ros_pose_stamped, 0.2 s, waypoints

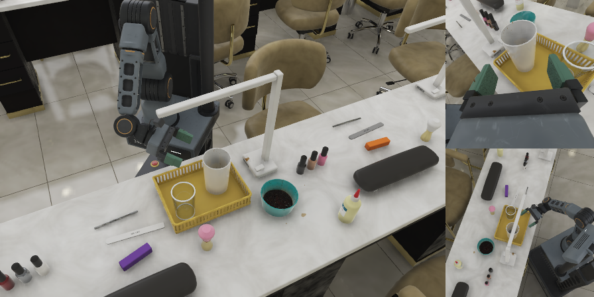R 344 240 150, -7 95 -31, 100 8 -1, 94. Camera 1021 594 973, -65 -21 -73, -33 94 2
pose: {position: {x: 0.3444, y: 0.2401, z: 0.1497}, orientation: {x: -0.552, y: -0.593, z: -0.397, w: 0.432}}
gripper: {position: 0.0937}

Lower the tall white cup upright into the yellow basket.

finished: true
